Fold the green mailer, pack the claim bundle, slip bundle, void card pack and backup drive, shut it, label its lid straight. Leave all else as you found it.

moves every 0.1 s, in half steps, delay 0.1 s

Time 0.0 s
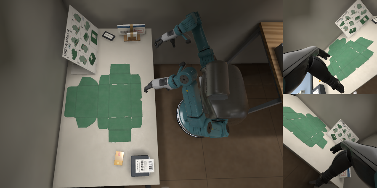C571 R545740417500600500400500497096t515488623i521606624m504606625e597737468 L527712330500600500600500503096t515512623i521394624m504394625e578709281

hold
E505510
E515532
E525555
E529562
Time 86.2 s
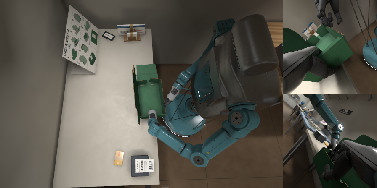C571 R549780332472590467443457430023t517522606i516576608m506544574e625757416 L526800309500600500513500401006t515463623i520444623m504440623e585739246

R436460568528486497500i501497499
R426486574530480505500i501496499
R422500576530478509500
R422508576530478509500i500499500
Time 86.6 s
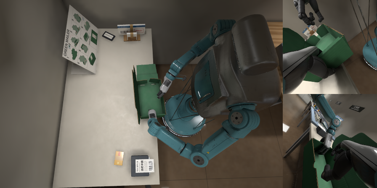C571 R535775348473595483454472415021t517522606i517572607m506544574e603755429 L526800309500600500513500401006t515463623i520444623m504440623e585739246

R422510576530480509500
R422510576530480511500
R422510576530478511500
R428518568526480509500
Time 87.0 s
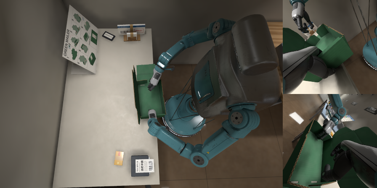C571 R518777365467594500470489405021t517522606i517572607m506544574e587746439 L526800309500600500513500401006t515463623i520444623m504440623e585739246

R440528558522484507500
R463544537516490504500
R484558514
R496548500
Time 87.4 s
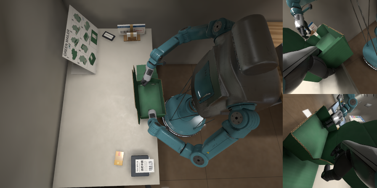C571 R510787374464593508478500402021t517522606i517572607m506544574e583742441 L526800309500600500513500401006t515463623i520444623m504440623e585739246

R500522498
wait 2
R498502500
Ri500499500
Rt500504500i500495500
hold
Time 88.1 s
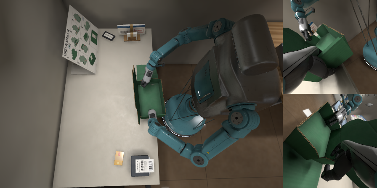C571 R510789374463593508478499402020t517523606i517571607m506544574e584743441 L526800309500600500513500401006t515463623i520444623m504440623e585739246

Rt501504500i501495500
Ri501495500
Rt500502500i500495500
Rt500502500i500495500
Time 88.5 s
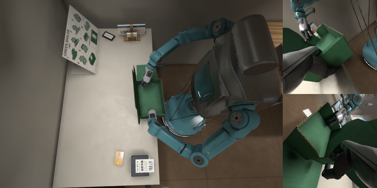C571 R510789374463593508478499402012t517527606i518564608m506544574e584743441 L526800309500600500513500401006t515463623i520444623m504440623e585739246

Rt500503500i500495500
Rt500503500i500495500
Rt500504500i500495500
Rt500504500i500495500
